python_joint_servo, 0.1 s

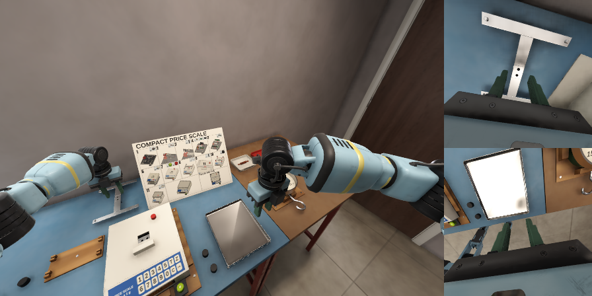R joints 98 33 -88 110 -92 91 -133, 408 -116 185, 1 0 -100, 51 -86 0, 33. L joints 81 44 -74 42 79 -82 27, 560 506 58, -1 -1 -100, 50 -86 0, 43. Torso joints 507. Base. Camera 117 3 602, 84 3 -55, 3 -100 0
right.servo_j([1.708, 0.580, -1.537, 1.928, -1.606, 1.590, -2.328])
right.gripper.move(0.033)
left.servo_j([1.407, 0.767, -1.287, 0.733, 1.385, -1.426, 0.474])
left.gripper.move(0.043)
torso.move(0.507)
base.move(0.000, 0.000, 0.000)

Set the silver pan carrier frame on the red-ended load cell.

right.servo_j([1.707, 0.581, -1.537, 1.927, -1.606, 1.590, -2.329])
left.servo_j([1.398, 0.762, -1.287, 0.729, 1.380, -1.415, 0.476])
